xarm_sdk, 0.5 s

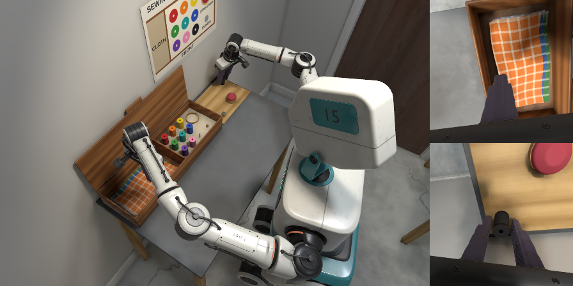R 546 -573 38, 23 -12 -97, 48 88 0, 35. L 591 95 131, 0 0 -100, 97 -24 0, 0. Base. Camera 200 529 1107, 19 -55 -81, -94 -34 1
right.set_servo_cartesian([546.3, -572.7, 38.2, 179.8, 14.7, 151.3])
right.set_gripper_position(233)
left.set_servo_cartesian([591.1, 94.7, 131.3, -179.9, 0.0, 76.3])
left.set_gripper_position(0)
base.move(0.0, 0.0, 0.0)

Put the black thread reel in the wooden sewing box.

right.set_servo_cartesian([546.3, -572.7, 38.4, 179.7, 14.7, 151.3])
right.set_gripper_position(184)
